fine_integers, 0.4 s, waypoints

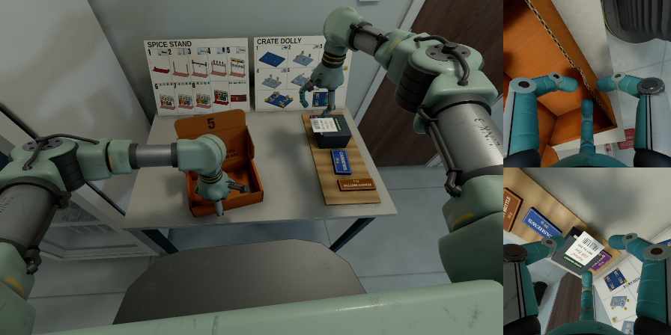R 666 -291 209, -1 0 -100, 99 12 -1, 67, tips 0 -42 144, 36 20 143, -36 21 144. L 426 64 59, 0 0 -100, -99 -16 0, 29, tips 0 22 133, 19 -11 133, -19 -11 132. Base. Head -6 54. Camera 101 -8 682, 58 -6 -81, -10 -99 0
66569,-29099,20876,-20783,-23478,49,6652,0,-4156,14354,3563,2020,14346,-3567,2073,14377,42618,6379,5871,-23938,20323,63,2853,0,2233,13283,1922,-1134,13264,-1916,-1110,13247,0,0,0,-1033,9421

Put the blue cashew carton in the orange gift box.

66548,-29137,20795,-20765,-23522,62,6696,0,-4144,14332,3592,2025,14349,-3566,2100,14351,42446,6310,3706,-23921,20343,37,2900,0,2277,13318,1953,-1160,13281,-1946,-1084,13265,15,-9,0,-1026,9418
